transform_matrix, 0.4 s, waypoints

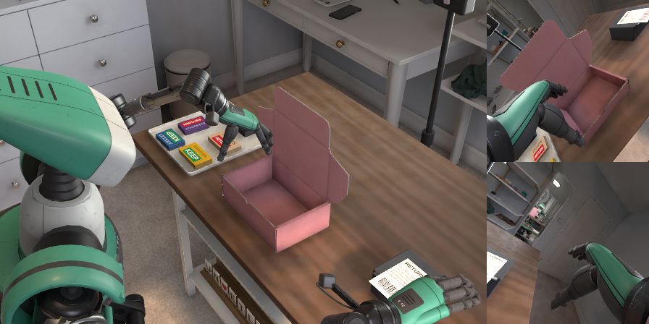R 671 -297 215, 63 14 -76, 74 16 65, 96, tips 15 -12 123, 21 106 124, 4 106 125, -13 107 122, -28 104 102. L 458 262 190, 0 1 -100, -100 0 0, 96, tips 15 12 123, 21 -106 124, 4 -106 125, -12 -107 122, -28 -104 102. Base. Camera 224 -872 1042, 16 78 -60, 97 -22 -3
right matrix: -0.211 0.744 0.634 0.671 0.978 0.160 0.137 -0.297 0.000 0.648 -0.761 0.215; gripper: 0.096; thumb: 0.015 -0.012 0.123; index: 0.021 0.106 0.124; middle: 0.004 0.106 0.125; ring: -0.013 0.107 0.122; little: -0.028 0.104 0.102
left matrix: 0.000 -1.000 -0.002 0.458 -1.000 0.000 0.007 0.262 -0.007 0.002 -1.000 0.190; gripper: 0.096; thumb: 0.015 0.012 0.123; index: 0.021 -0.106 0.124; middle: 0.004 -0.106 0.125; ring: -0.012 -0.107 0.122; little: -0.028 -0.104 0.102
base: 0.000 0.000 0.000

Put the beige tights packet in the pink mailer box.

right matrix: -0.210 0.743 0.635 0.670 0.978 0.165 0.131 -0.291 -0.007 0.648 -0.761 0.217
left matrix: 0.000 -1.000 -0.001 0.457 -1.000 0.000 0.000 0.267 0.000 0.001 -1.000 0.189
base: -0.029 0.066 0.161
